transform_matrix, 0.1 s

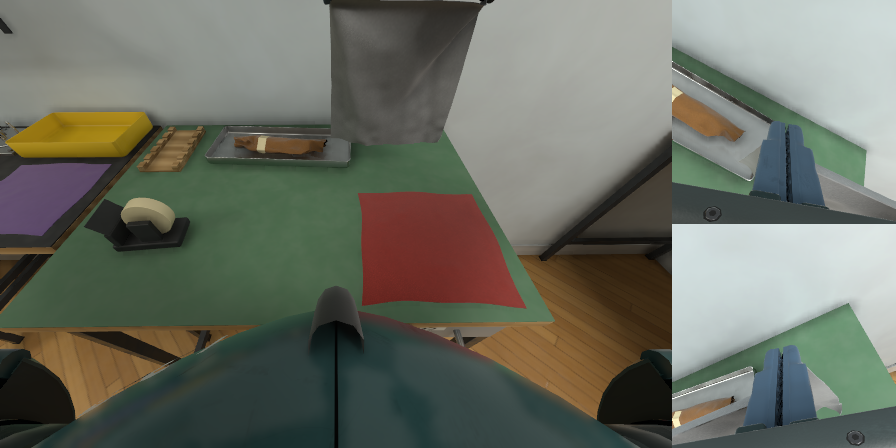R 617 -237 1177, 82 4 -58, -10 -97 -21, 2. L 600 9 1178, 82 4 -57, 19 -96 21, 1. Base. Head 0 50. Camera 106 0 1228, 64 0 -77, 0 -100 0
right matrix: 0.570 -0.095 0.816 0.617 -0.226 -0.973 0.044 -0.237 0.790 -0.209 -0.577 1.177; gripper: 0.002
left matrix: 0.542 0.193 0.818 0.600 0.282 -0.959 0.040 0.009 0.792 0.209 -0.574 1.178; gripper: 0.001
base: 0.000 0.000 0.000
head: 0.001 0.872

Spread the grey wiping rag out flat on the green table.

right matrix: 0.570 -0.097 0.816 0.617 -0.226 -0.973 0.043 -0.237 0.790 -0.209 -0.577 1.177; gripper: 0.000
left matrix: 0.542 0.194 0.818 0.600 0.283 -0.958 0.040 0.010 0.791 0.210 -0.574 1.178
base: 0.001 0.028 -0.001
head: 0.003 0.872
